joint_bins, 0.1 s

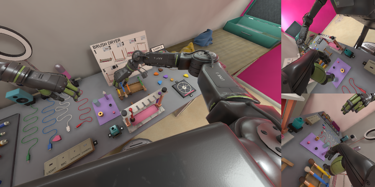R joints 79 28 -93 80 -59 50 108, 495 2 136, 10 18 -98, -25 96 15, 19, tips 15 30 124, 24 64 125, 6 64 125, -10 40 66, -21 39 59. L joints 106 70 -99 113 128 -71 -58, 369 222 282, 0 -1 -100, 11 99 -1, 42, tips 15 -18 124, 24 -75 125, 6 -76 126, -10 -40 66, -22 -39 59. Torso joints 449. Base. Head -16 56. Camera 91 -18 625, 53 -15 -83, -27 -96 0

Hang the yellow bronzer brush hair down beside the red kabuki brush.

125 113 126 103 130 135 128 52 128 128 128 128 128 128 128 128 128 128 128 128 128 128 128 128 128 128 128 128 128 128 111 128 128 128 128 128 128 128 128 128 128 128 128 128 128 128 128 128 128 128 128 128
